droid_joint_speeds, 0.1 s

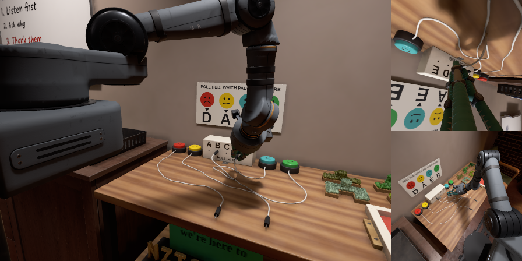R joints 5 44 67 110 87 56 -72, 633 -161 75, 68 33 -66, -73 16 -67, 15. Torso joints 840. Base. Camera -139 -351 356, 88 41 -24, 43 -90 2

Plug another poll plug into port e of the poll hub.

[-0.18, 0.04, 0.19, -0.21, 0.53, -0.02, 0.07, 1.00, -0.001, 0.000, 0.000, 0.00]
